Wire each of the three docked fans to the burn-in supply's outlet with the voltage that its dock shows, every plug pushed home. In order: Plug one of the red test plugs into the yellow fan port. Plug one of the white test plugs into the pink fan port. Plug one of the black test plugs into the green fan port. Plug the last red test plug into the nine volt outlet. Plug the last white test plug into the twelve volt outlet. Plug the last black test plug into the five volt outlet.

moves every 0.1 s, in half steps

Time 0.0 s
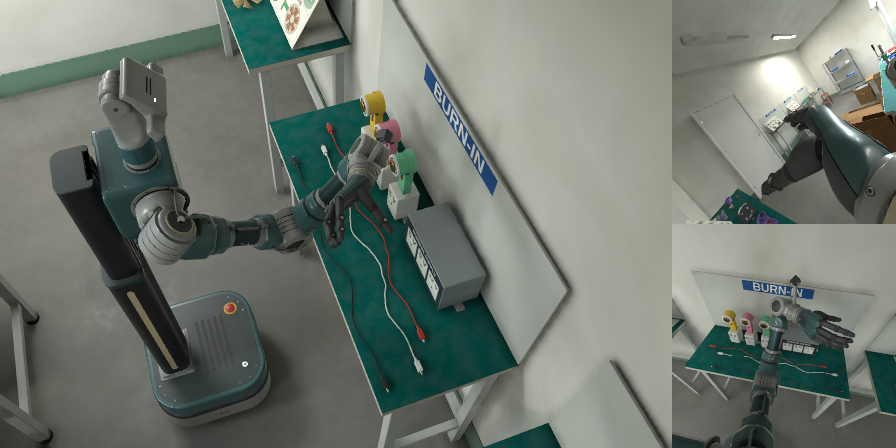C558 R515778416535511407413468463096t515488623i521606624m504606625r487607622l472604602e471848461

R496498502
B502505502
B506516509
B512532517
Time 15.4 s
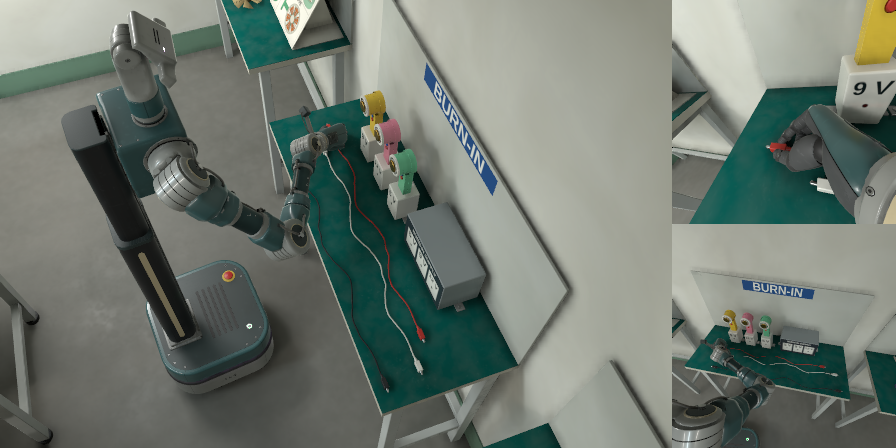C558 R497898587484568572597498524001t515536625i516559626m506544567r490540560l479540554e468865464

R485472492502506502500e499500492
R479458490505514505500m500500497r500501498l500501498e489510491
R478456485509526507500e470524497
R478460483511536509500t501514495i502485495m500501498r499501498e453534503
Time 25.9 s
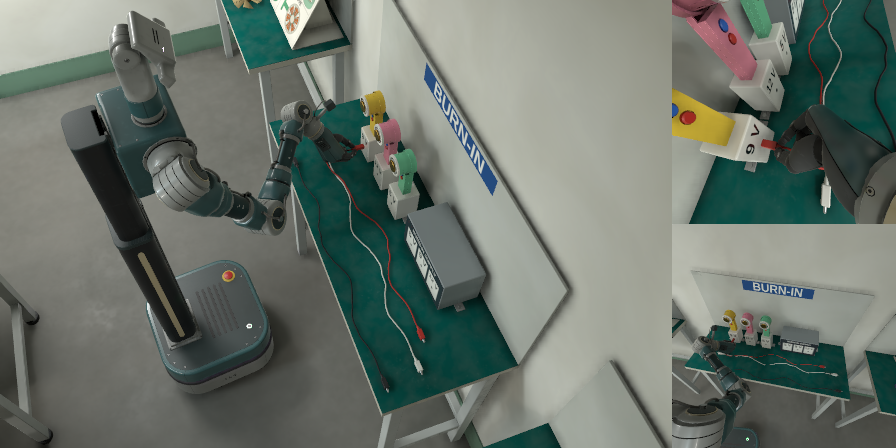C558 R514890560562564546529535411000t515538623i516555624m507544567r491540559l479541554e452871486

Rm500500497r500501497l500500498
R504496502500500500500
R505492505m500500497l500501498e518490502
R507490505500502500500e520486502
Rm500501498r499501499
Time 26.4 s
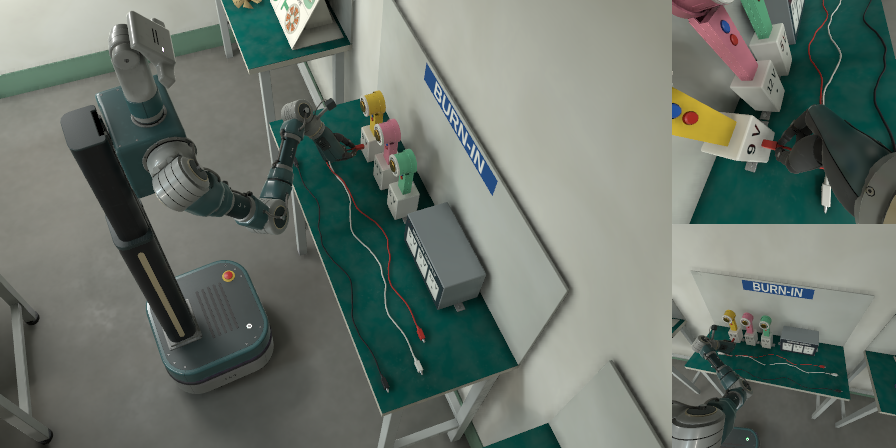C558 R514889560562564545529535411000t514539623i516555624m507544563r491541557l478541552e454870486

R507494505
hold
hold
R500496500502496498500
R493498495502496496500
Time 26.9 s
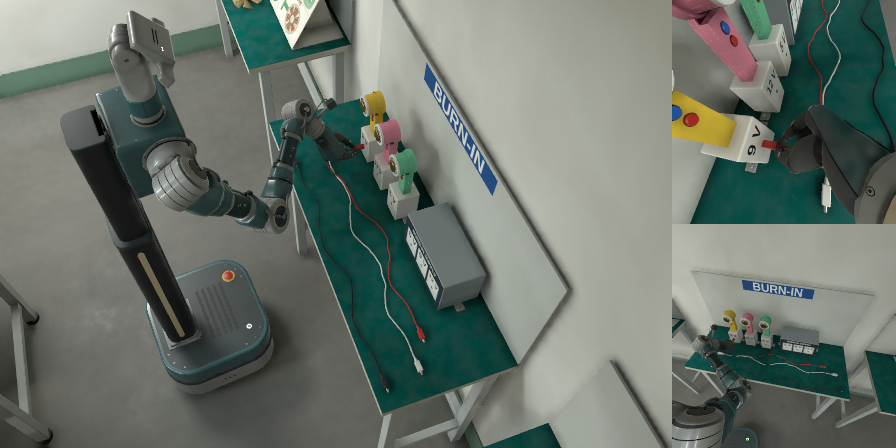C558 R514889560562565545529535411000t514539623i516556624m507545562r490542556l478541552e454870486

hold
R492498497500498498500
hold
Rt501513496i502487495r500501499l500500499
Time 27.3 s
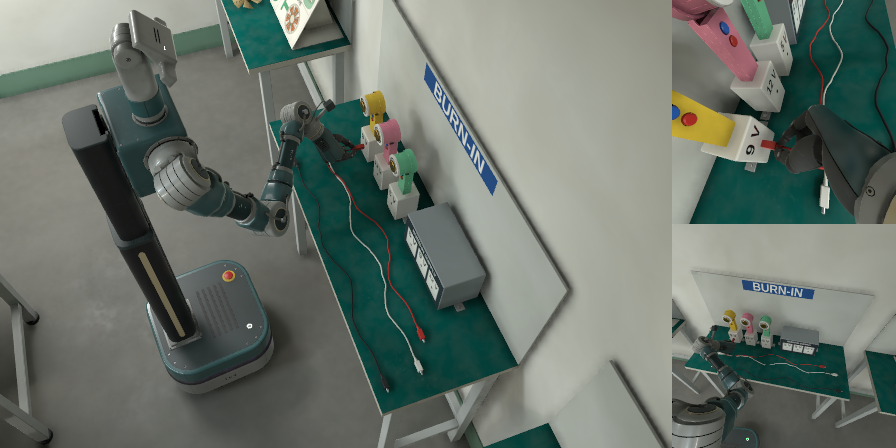C558 R514889560562563547531535412000t516538623i516555624m507545562r490542556l478542552e454871484

Rt501515495i502485494
R496498500t501513495i502487495m500500501r500501500l501500500
R498500502t501504498i501496498m500499505r500499502l501498502
Rt500494500i499507500m500499509r500498506l501498505
Rt500490501i499510501m500499506r500498509l501498507
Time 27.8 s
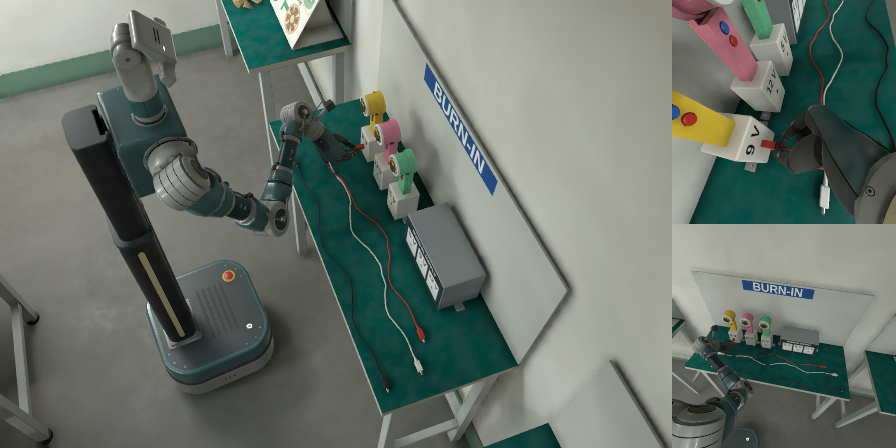C558 R514889560562563547531535411000t516537623i516557624m507544567r490541558l479540553e454871484

Rt499490501i498511501l500499506
R494500499t499494501i499505501m499500502
Rt500498500r500500502
Rm500500502
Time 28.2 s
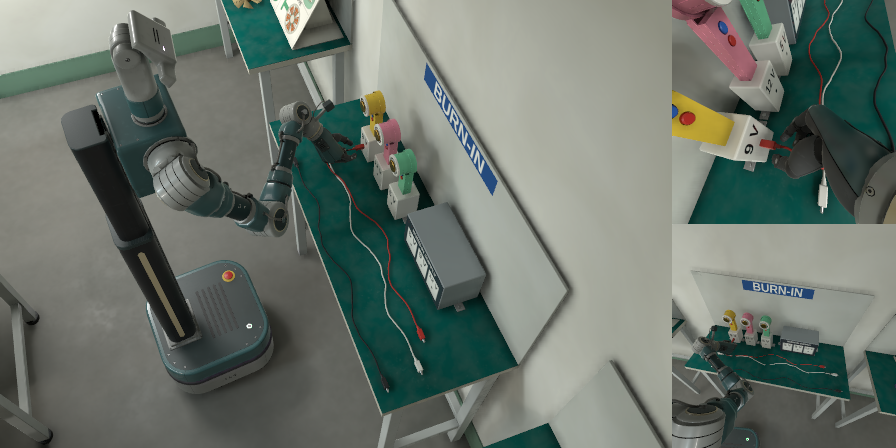C558 R513889560562563547531535412012t515528624i515566626m506544571r490540565l478539559e453871484

Rt500501500m500500502
Rm500500502
Rm500500502
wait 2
R491482491t500497500i500502500
R486466484500498500500
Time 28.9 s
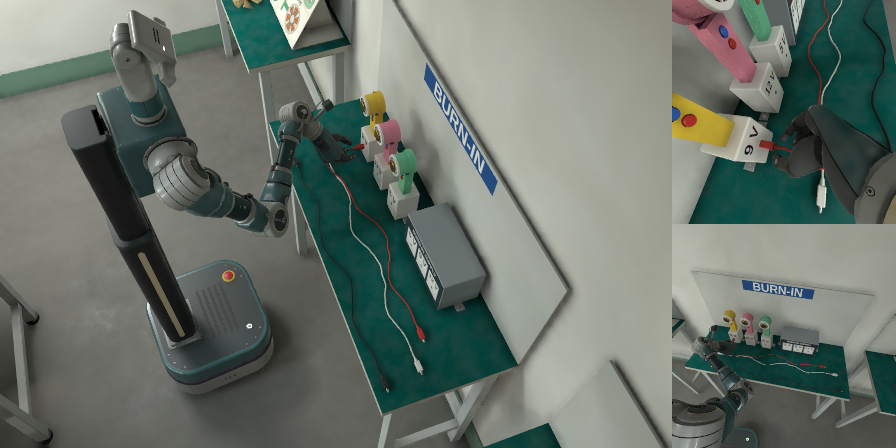C558 R513888559562563547531535412012t515528624i515566626m506543574r490540566l478539559e453871484

R480460484499486506500
R479470490496472514500i500501500e518500470
R481478494496464516500e522498464
R484482496498462516500
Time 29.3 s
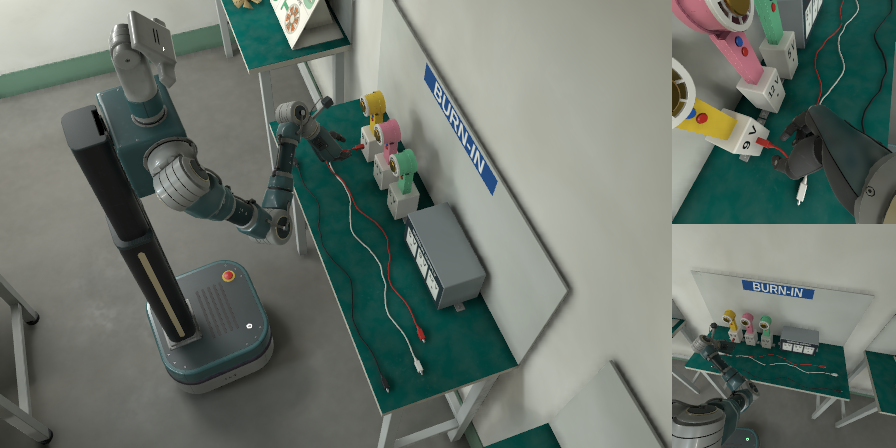C558 R508882557546569556544537418015t515526624i515568626m506544574r490540566l478539559e456871478

R484486498500460516500
R484488500500460516500
R484490502500460514500
R483492504503460512500
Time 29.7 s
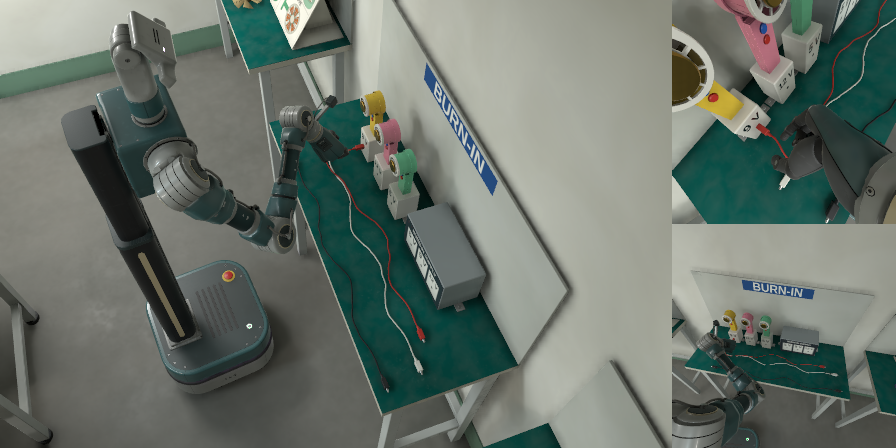C558 R505880557522572565560543433015t515526624i515568626m506544574r490540566l478539559e458871472

R481494504505460511500e515496461
R481496504507460507500e513494459
R481498506510460503500e511496459
R479502508510460501500
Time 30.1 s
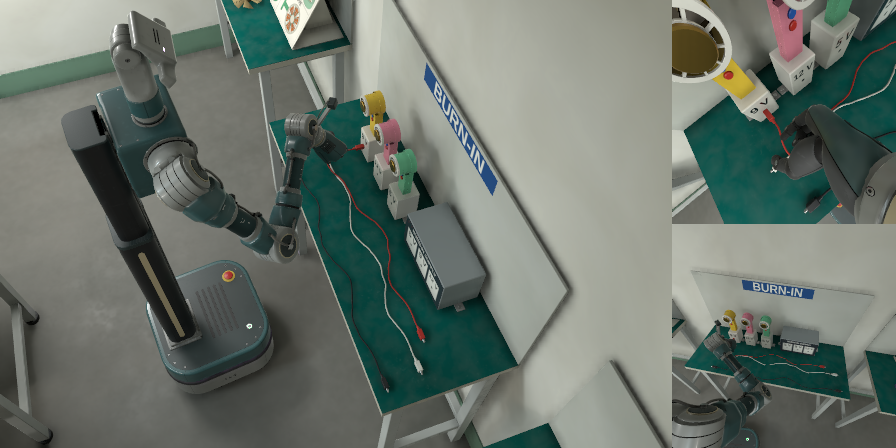C558 R500879559500569572574548454015t515526624i515568626m506544574r490540566l478539559e461870464

R479504510510460497500
R481504510511460491500
R481506510512462485500
R481508510512464481500
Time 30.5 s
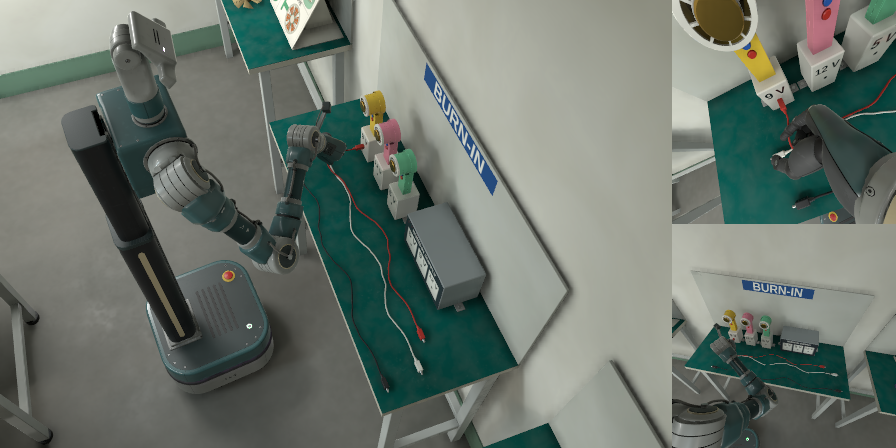C558 R497880560486565575586546476015t515526624i515568626m506544574r490540566l478539559e460870456

R480512512512466479500
R483512510511468475500
R485514510509470473500
R485514508507472471500e502492466
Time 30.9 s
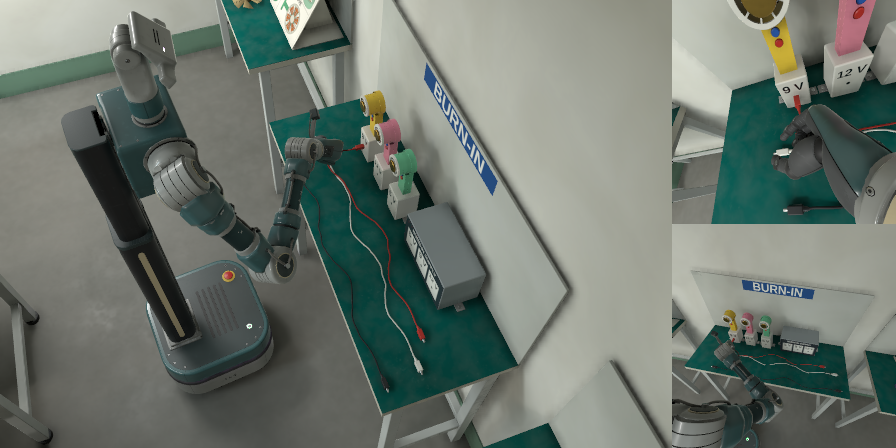C558 R493882562479563575595532500015t515526624i515568626m506544574r490540566l478539559e459870448

R487514509506474468500
R487514509506474468500
R487518509504474468500
R489520507502478468500
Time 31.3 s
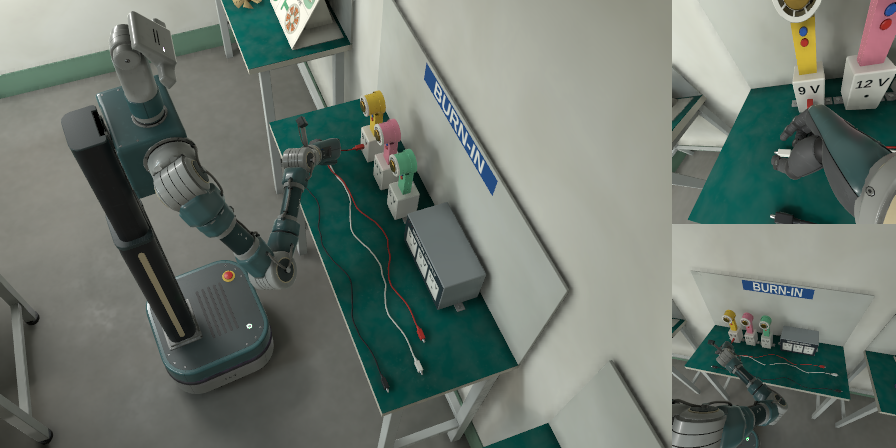C558 R491886564479565573598508521015t515526624i515568626m506544574r490540566l478539559e459869443

R491526505501484474500
R494532503500490484500
R494524503
R496508502500498498500
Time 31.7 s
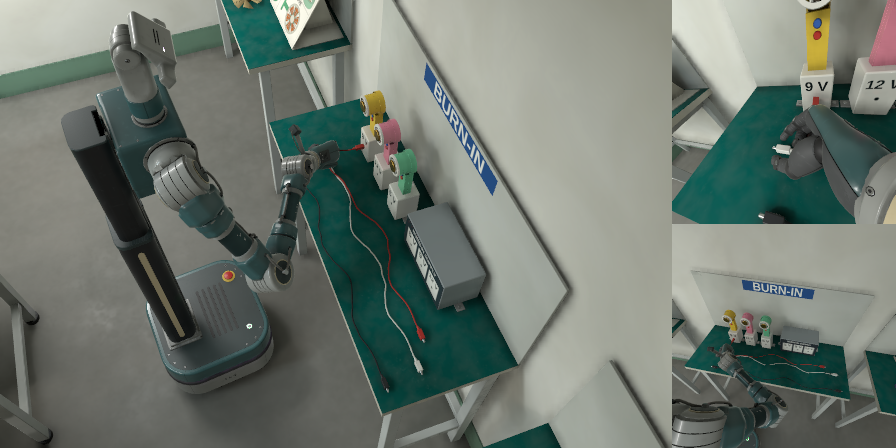C558 R490891565482568571596498527015t515526624i515568626m506544574r490540566l478539559e458869442

R498498502
hold
hold
R508512503500502500500
